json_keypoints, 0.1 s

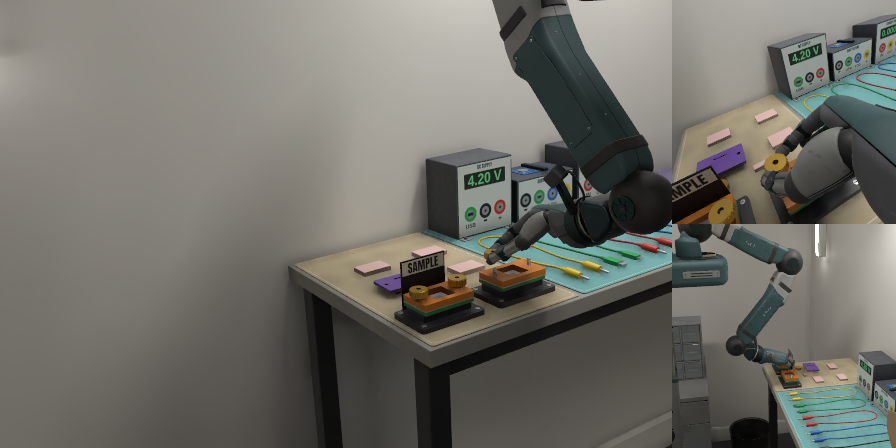R 382 27 69, 62 53 -58, 66 -75 0, 10, tips 16 30 124, 15 64 125, 7 45 63. Camera -325 759 430, 80 -52 -29, -56 -82 -8
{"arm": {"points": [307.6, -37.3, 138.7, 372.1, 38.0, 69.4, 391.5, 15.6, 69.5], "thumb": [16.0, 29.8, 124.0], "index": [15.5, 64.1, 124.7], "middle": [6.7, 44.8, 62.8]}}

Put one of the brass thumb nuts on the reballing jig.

{"arm": {"points": [304.6, -38.0, 133.4, 372.2, 33.6, 64.1, 385.3, 18.5, 64.2], "thumb": [17.0, 37.8, 122.0], "index": [16.5, 57.1, 122.7], "middle": [6.6, 44.8, 62.7]}}
